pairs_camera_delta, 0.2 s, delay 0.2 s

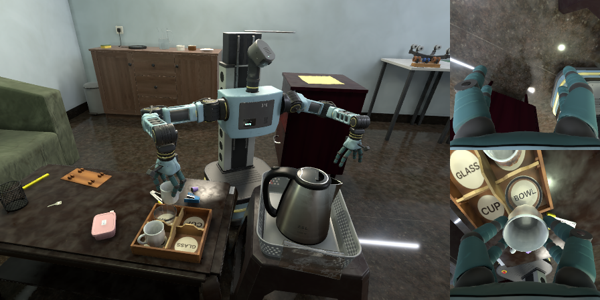R -206 142 909, -3 87 48, -87 -25 41, 51, tips 19 -33 131, 19 35 131, -19 33 131, -19 -32 131. L 657 57 1302, -2 88 48, -93 15 -32, 112, tips 19 66 131, 19 -66 131, -19 -66 131, -19 66 131. Base. Camera 1117, 2 -88 -47

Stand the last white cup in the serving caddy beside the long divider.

R: position x=+83 y=+24 z=-42 rotation rx=-0.4 ry=-1.0 rz=-0.8 grip=-15 thumb thumb_x=-1 thumb_y=+14 thumb_z=-3 index index_x=+0 index_y=-21 index_z=-5 middle middle_x=+0 middle_y=-20 middle_z=-5 ring ring_x=+0 ring_y=+20 ring_z=-5 | L: position x=+0 y=+0 z=+0 rotation rx=+0.0 ry=-0.1 rz=+0.1 | base forward=+0 left=+0 turn_left=+0.0
